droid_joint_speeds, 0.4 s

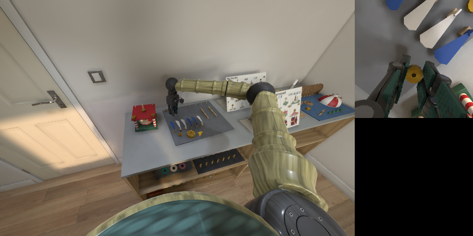R joints 92 47 83 95 90 84 21, 800 -247 904, 0 0 -100, -46 89 0, 23. Torso joints 633. Base. Head -21 42. Camera 128 -30 1488, 69 -26 -68, -35 -94 0

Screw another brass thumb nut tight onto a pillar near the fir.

[0.10, -0.24, 0.09, -0.19, 0.12, 0.16, -1.32, 1.00, -0.001, 0.000, 0.000, 0.000, 0.00, 0.00]
